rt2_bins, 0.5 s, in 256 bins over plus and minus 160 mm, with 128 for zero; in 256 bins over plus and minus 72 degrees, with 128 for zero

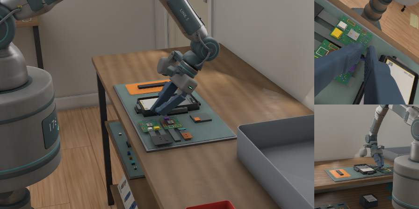R 458 157 51, -62 -20 -76, -51 84 19, 10. Base. Camera 574 -1356 706, -7 92 -39, 100 6 -4

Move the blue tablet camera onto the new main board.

0 113 122 127 113 148 90 233 128 128 128
